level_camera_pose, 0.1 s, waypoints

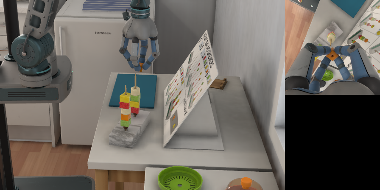R 1 575 1428, 0 100 1, 96 0 -29, 19, tips 0 -19 157, 20 0 157, 0 19 158, -19 0 157. Base. Camera 810, 1 43 90, 100 -2 0
R500644607500600501596500471019t500500500i500500500m500500500r500500500 B500500500

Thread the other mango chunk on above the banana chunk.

R500644606500600500596500471005t500506498i492500496m500491496r508500496
